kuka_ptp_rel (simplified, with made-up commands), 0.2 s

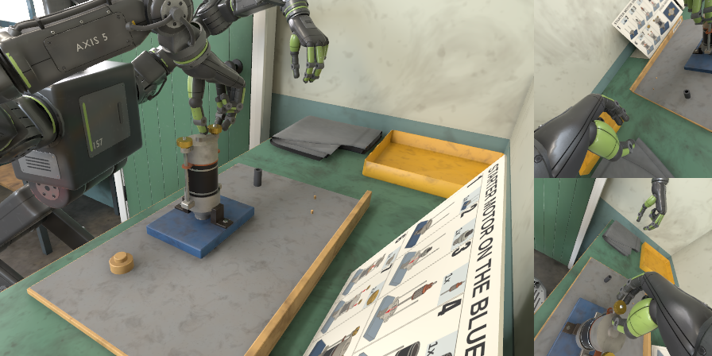R joints 127 49 -96 97 128 -73 -16, 431 -141 206, 0 0 -100, 38 92 0, 28, tips 15 25 124, 24 68 125, 6 68 125, -10 40 66, -21 39 59. L joints -41 138 62 77 129 -69 -10, 529 210 240, 0 0 -100, -76 65 0, 33, tips 15 -23 125, 24 -70 125, 6 -71 125, -10 -40 66, -22 -39 59. Torso joints 256. Base. Camera 678 -728 427, -21 87 -46, 96 26 5

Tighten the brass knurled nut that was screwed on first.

R: PTP_REL {A1 -5.25, A2 -4.62, A3 4.04, A4 -9.49, A5 7.92, A6 -10.32, A7 -22.17}
R: GRIP(27.7)
L: PTP_REL {A1 0.07, A2 -0.04, A3 0.00, A4 0.09, A5 -0.01, A6 0.00, A7 0.05}
L: GRIP(32.3)
